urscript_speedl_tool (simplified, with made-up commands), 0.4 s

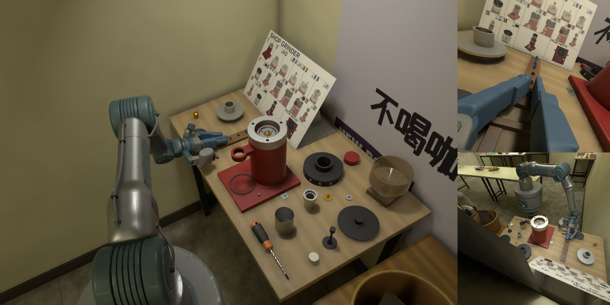R -114 949 970, 87 25 43, 46 -8 -89, 7. Base. Camera 980, -7 73 68, 100 10 0

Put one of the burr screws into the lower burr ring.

speedl(in_tool([0.154, 0.060, -0.024, -0.02, -0.02, 0.02]), a=5)
rq_move(237)
set_base([0.000, 0.000, 0.000])
